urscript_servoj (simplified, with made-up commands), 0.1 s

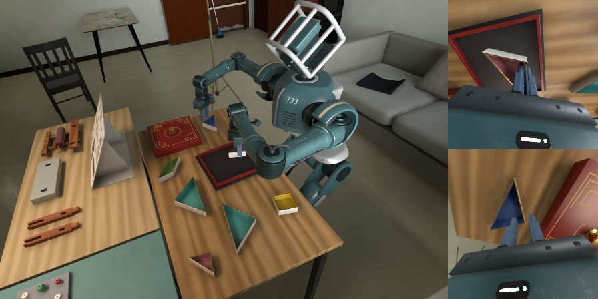R joints 84 89 -85 118 -91 89 -91, 350 -409 78, 0 0 -100, 86 51 1, 24. L joints 93 15 -87 114 -85 92 -102, 325 -8 112, -2 -1 -100, 36 93 -1, 2. Torso joints 278. Base. Camera 674 811 858, -25 -73 -63, -92 38 -8
right: servoj([1.4666, 1.5467, -1.4858, 2.0560, -1.5806, 1.5497, -1.5963])
right: rq_move(200)
left: servoj([1.6153, 0.2696, -1.5196, 1.9889, -1.4884, 1.6013, -1.7838])
left: rq_move(250)
set_torso([0.278])
set_base([0.000, 0.000, 0.0000])

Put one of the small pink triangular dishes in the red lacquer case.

right: servoj([1.4662, 1.5471, -1.4861, 2.0558, -1.5799, 1.5487, -1.5969])
left: servoj([1.6137, 0.0939, -1.5203, 1.8366, -1.5062, 1.5968, -1.8919])
left: rq_move(255)
set_base([0.000, 0.000, -0.0001])
